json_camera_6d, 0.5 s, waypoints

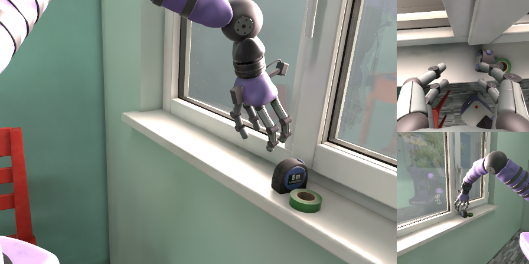R 138 7 796, 24 82 52, 57 31 -76, 62, tips 18 -39 147, 18 39 147, -18 39 147, -18 -39 147. Camera 379, 5 -94 -34
{"arm": {"position": [0.138, 0.007, 0.796], "rotation": [0.788, -0.478, 0.389, 0.566, 0.311, -0.764], "gripper": 0.062, "thumb": [0.018, -0.039, 0.147], "index": [0.018, 0.039, 0.147], "middle": [-0.018, 0.039, 0.147], "ring": [-0.018, -0.039, 0.147]}}

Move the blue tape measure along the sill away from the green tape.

{"arm": {"position": [0.170, 0.023, 0.766], "rotation": [0.880, -0.414, 0.233, 0.386, 0.337, -0.859], "gripper": 0.062, "thumb": [0.018, -0.039, 0.147], "index": [0.018, 0.039, 0.147], "middle": [-0.018, 0.039, 0.147], "ring": [-0.018, -0.039, 0.147]}}
